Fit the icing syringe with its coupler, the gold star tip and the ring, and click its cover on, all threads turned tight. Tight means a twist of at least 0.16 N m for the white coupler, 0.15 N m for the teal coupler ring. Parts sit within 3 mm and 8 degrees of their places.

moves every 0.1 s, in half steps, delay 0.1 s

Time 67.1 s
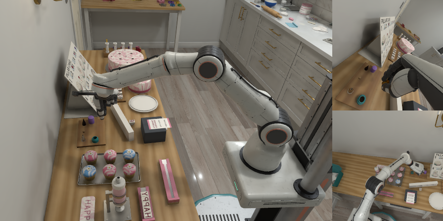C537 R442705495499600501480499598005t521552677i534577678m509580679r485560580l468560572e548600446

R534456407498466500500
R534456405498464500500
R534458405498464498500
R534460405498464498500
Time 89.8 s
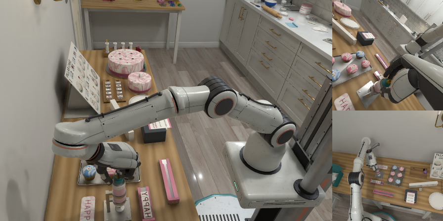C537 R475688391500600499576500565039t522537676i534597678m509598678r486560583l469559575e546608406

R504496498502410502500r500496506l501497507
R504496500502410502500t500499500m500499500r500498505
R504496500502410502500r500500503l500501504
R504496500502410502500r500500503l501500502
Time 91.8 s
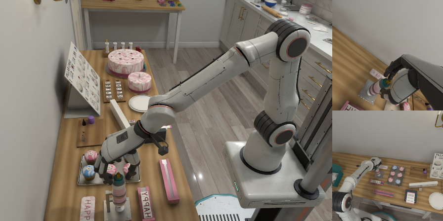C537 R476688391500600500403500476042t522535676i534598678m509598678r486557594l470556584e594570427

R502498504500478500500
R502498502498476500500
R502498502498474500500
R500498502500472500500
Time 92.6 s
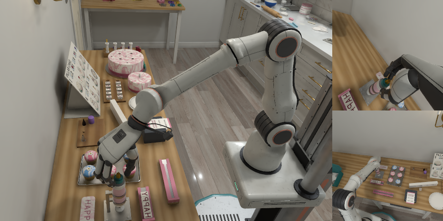C537 R476687392500600500423500436042t522535676i534598678m509598678r486557594l470556584e589571429

R502498504500438500500
R502500504500430498500
R500500504500422498500
R500500504500416498500
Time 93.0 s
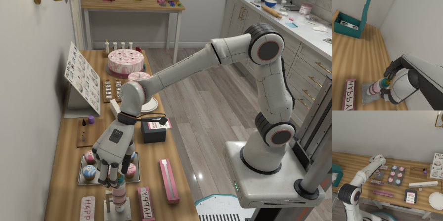C537 R476687392499600500462500407042t522535676i534598678m509598678r486557594l470556584e579575431

R500500504500414498500
R500502504502416496500
R502502504502426496500
R502502502502442496500
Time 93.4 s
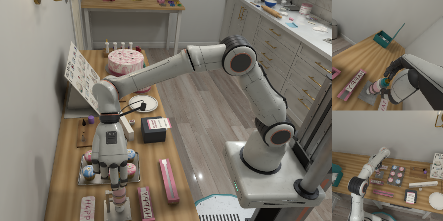C537 R475687392499600499518500402042t522535676i534598678m509598678r486557594l470556584e562586430

R502500502502468496500
hold
hold
hold
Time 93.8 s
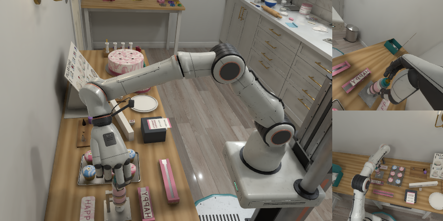C537 R475687392500600499545500411042t522535676i534598678m509598678r486557594l470556584e555592428

Rt500502500i500499500m500498500
Rt500504500i500496500m500495500
hold
Rt500503500i500496500m500495500
Rt500503500i500496500m500495500
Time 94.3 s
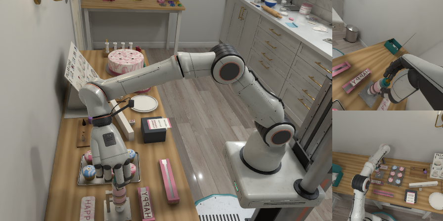C537 R475687392501600500544500410035t522538676i534595678m509594678r486557594l470556584e554592428

Rm501500500
Rt499503500i500496500
Rt499503500i500501500
Rt500503500
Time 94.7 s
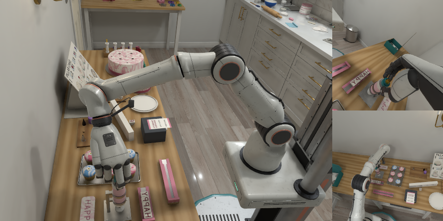C537 R476687392501600500544500410030t521541676i534592678m510594678r486557594l470556584e554592428

Rt500503500m499500500
Rt500503500
Rt500503500
Rt500499500m500499500
Rt501506498i499496499m500496498r500500498l500500499
Rt501513496i499493498m500492497r500500496l501500496
Rt502517495i499491498m500491497r500500496
R502498502500504500500r500500496l501501496
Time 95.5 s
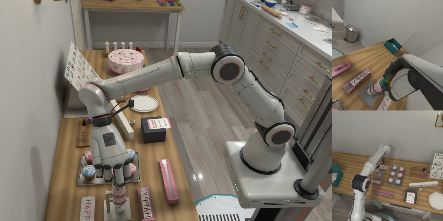C537 R475687392501600500544500410026t522546676i533592678m509593677r486557592l470556583e554592428

R504498502500528500500r500500496l501501496
R504498500500556502500r500500496
R504498500498578502500r500501496l500501497
R504498500498588502500r500501496l500501497
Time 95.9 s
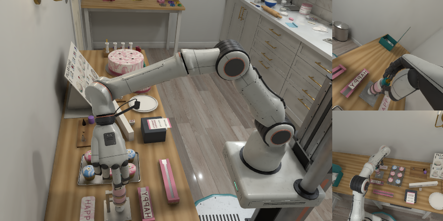C537 R476688392501600500531500405024t522546676i534591678m509592677r486557587l470557578e559588430

R504498500500588502500
R504498500500586504500t500516495r499501496l500501497
R502498500500578504500
R502496500500572504500
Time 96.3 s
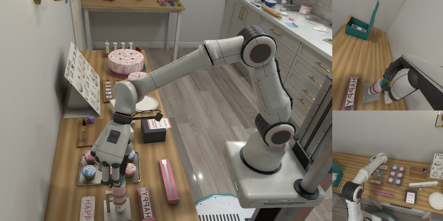C537 R476688392502600500460501408024t522546676i534591678m509592677r486558583l470558575e576577431

R502496500500562504500r500502498l500501499
R502498500500552502500
R500498500502544502500
R500498500502538502500r499502499
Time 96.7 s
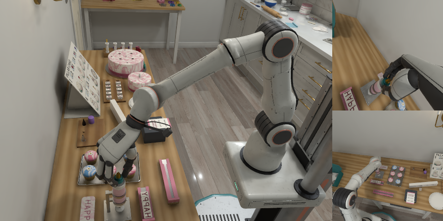C537 R477688392501600499424500434024t522546676i534591678m509592677r486559580l469559573e588572430

R500496500502532502500
R500496500500528502500
R500498500500526502500
R500498500502524500500
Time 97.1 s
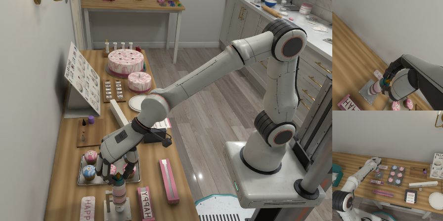C537 R477688392500600499409500458024t522546676i534591678m509592677r485561579l469559572e592570428

R498496500502522500500
R498496500500522500500
R500496502500522500500
R500498502502522500500
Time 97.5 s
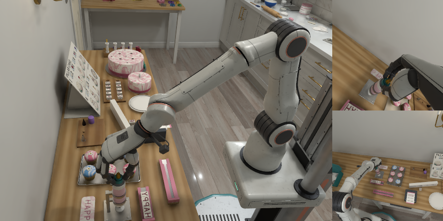C537 R477688391500600499402500478024t521545676i534590678m509592677r485561579l469559572e594570427

R500498500502526500500
R500498500502530500500
R498498502502536500500
R498498502500544500500
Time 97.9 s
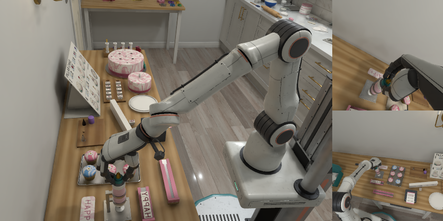C537 R477688391500600499400500497024t520546676i534590678m509592678r485561579l469559572e594570426

R498498502500560500500
R498498502502574500500
R498498500502582498500
R498498502502588498500
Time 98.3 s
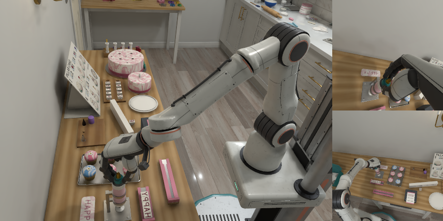C537 R476688391499600498408500540024t520545676i534590678m509592678r485561579l469559572e591572421

R496498502502588498500
R498498504502590498500
R498498504502592496500
R498500504500592496500t504517495i499495498
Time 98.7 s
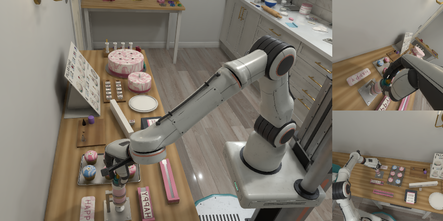C537 R476688390498600499453500588024t520545676i534590677m509592678r485561579l469559572e578579411

R497500506500592498500
R499498506500592498500
R499500506498592496500
R499500506498592496500
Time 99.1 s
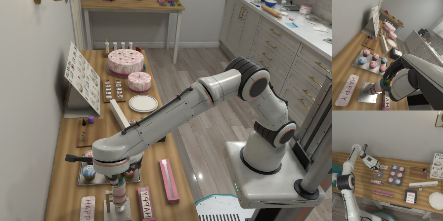C537 R475688391498600500512500599024t521545676i534590677m509592678r485561579l469559572e562592404

R501500506498592498500
R501500506498592498500
R501500506496592498500
R503500506496590500500
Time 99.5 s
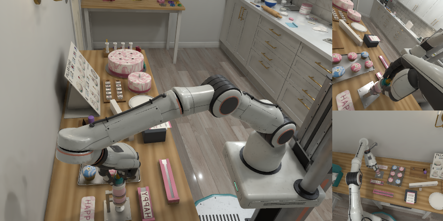C537 R475688391499600501573500568024t521545676i534590677m509592678r485561579l469559572e547608405

R503498506496578500500
R503498506496562498500
R504498504496534498500
R502498502498512500500
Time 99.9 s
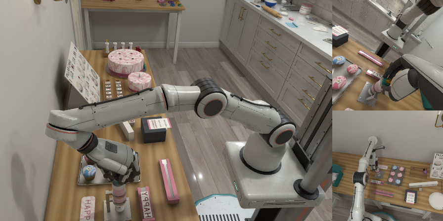C537 R475688391500600501600500508024t521546676i534590677m509592678r485561579l469559572e541614412

R504498502
hold
hold
Rt502512497i499496499m500494498
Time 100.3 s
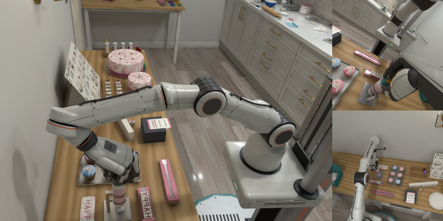C537 R475688391500600501600500503024t522546676i534590677m509592678r485561579l469559572e541613412

R504498504498496500500t501504499i500499500m500498499
R504498502498488500500t500499500i500501500m500501500
R502498502500480500500t500499500i500501500
R502500502500464500500t500499500i500502500m500502500
R502500500500446500500t500498500i500503500m500503500
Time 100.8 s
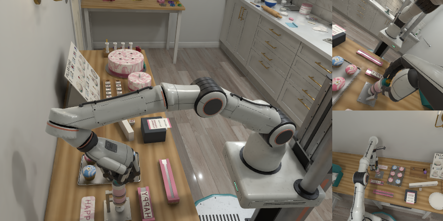C537 R475688392500600500599500511028t521544676i534591677m509593678r485561579l469559572e541613411

R504498498502430500500t500493500i500505500m500505500r500499502l500499502
R504498498502416500500t500492500m500505500l500500504
R504498498502410500500i500503501m500502500r500497508l501497507
R504498498502410500500r500498506l502496506
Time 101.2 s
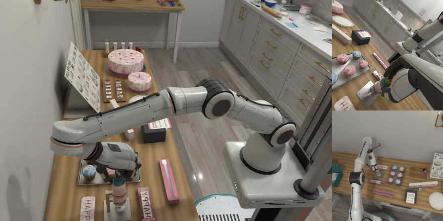C537 R475688391500600500581500558038t521538676i534596677m509598678r486560581l468559574e546609406

R504496498502410500500r500499504l501497506
R504496498502410502500i500501500r500498505l501498504
R504496498502410502500l501500503
R506496501500410502500r500499504l501500502
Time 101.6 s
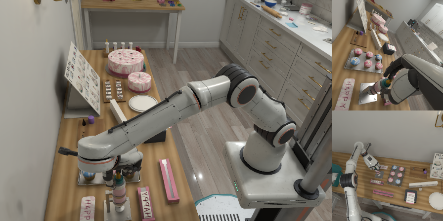C537 R475688391501600500533500594041t521535676i534597678m509598678r486558587l469555581e560594404

R506496501500410502500r500500503l501501502
R506496501500410502500r500501502
R506496501500412502500r500501502
R506496503500412502500
